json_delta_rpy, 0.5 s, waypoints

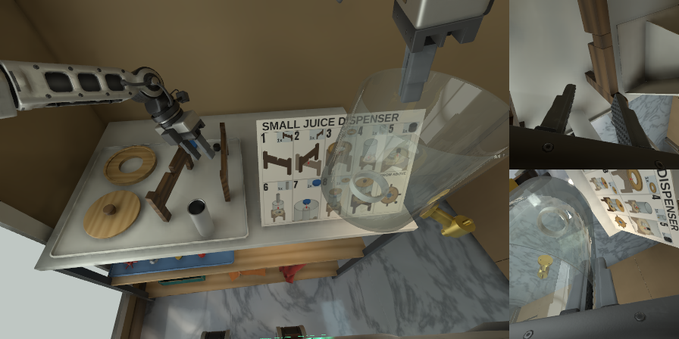R 361 -224 1182, -9 -30 -95, 96 -28 0, 5. L 504 116 916, -13 -43 -89, -37 -82 44, 44. Base. Head -3 52. Camera 116 -4 1332, 62 -3 -78, -5 -100 0

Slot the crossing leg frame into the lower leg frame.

{"right": {"position": {"x": -1.1, "y": 0.2, "z": 3.2}, "rotation": {"roll": 0.3, "pitch": 1.2, "yaw": 0.0}, "grip": 0.00}, "left": {"position": {"x": 17.6, "y": -42.6, "z": 3.8}, "rotation": {"roll": 23.1, "pitch": -5.7, "yaw": 21.9}}, "head": {"pan": 0.0, "tilt": -0.2}}
